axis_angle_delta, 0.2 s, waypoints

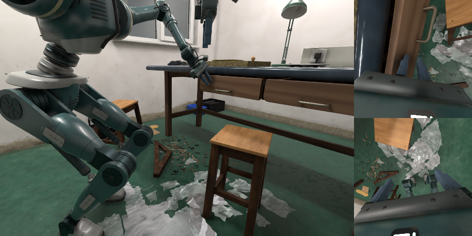R 480 5 843, 0 0 -100, 0 -100 0, 110. L 532 397 671, 64 16 -75, -57 -56 -60, 23. Camera 439 -648 768, -9 95 -31, 100 10 1

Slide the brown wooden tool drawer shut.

right position: 0.1 0.0 0.0; rotation: -0.58 0.81 -0.01 0.1
left position: 1.1 1.3 -0.2; rotation: -0.03 0.65 0.76 0.5; gripper: 2.4
